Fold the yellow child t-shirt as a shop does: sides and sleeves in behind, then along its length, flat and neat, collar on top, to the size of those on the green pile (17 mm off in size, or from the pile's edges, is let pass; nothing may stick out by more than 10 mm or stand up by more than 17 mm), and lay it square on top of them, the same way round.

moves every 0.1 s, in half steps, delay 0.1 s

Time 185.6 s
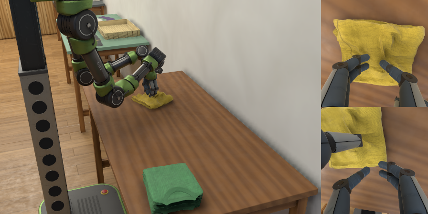C525 R482698711500600500563500422019t500481645i512517647m488517647e439666634 L483707736500600500563500422022t500520645i512480646m488481646e393672718

L545488528
L548504531
L538526524
L525542518
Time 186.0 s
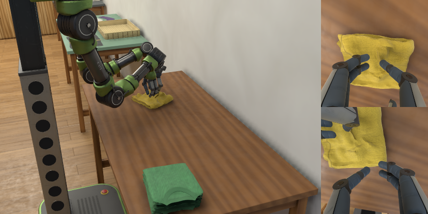C525 R482698711500600500563500422019t500481645i512517647m488517647e439666634 L491706741500600500563500422022t500520645i512480646m488481646e402670722

L512548508
L503542503
L500528500
L499512499
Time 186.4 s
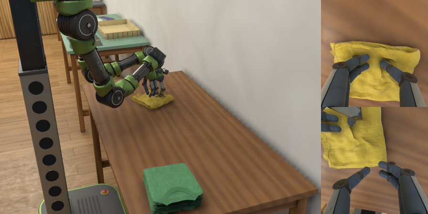C525 R482698711500600500563500422019t500481645i512517647m488517647e439666634 L492713742500600500563500422022t500520645i512481646m488482646e403670722

L499490499
L500472497m500498501
L503458497
L508450494
